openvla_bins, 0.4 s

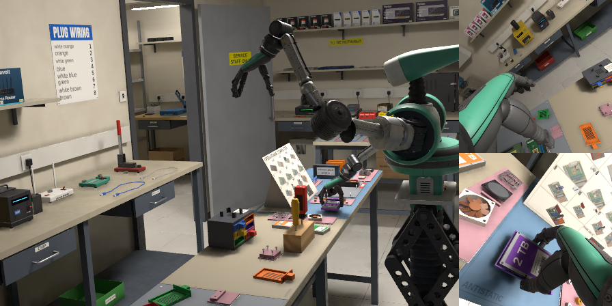R 478 236 2635, 6 98 18, -91 -2 42, 70, tips 15 4 125, 24 89 125, 6 89 125, -10 41 57, -21 41 52. L 82 -196 1849, 6 98 18, 92 2 -40, 96, tips 15 12 123, 21 -106 124, 4 -106 125, -13 -107 122, -28 -104 102. Base. Camera 763, -6 -98 -18

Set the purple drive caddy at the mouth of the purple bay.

124 68 117 132 198 142 147 128 128 128 128 128 128 128 128 128 128 128 128 128 128 128 128 128 128 128 128 128 255 128 128 128 128 128 128 128 128 128 128 128 128 128 128 128 128 128 128
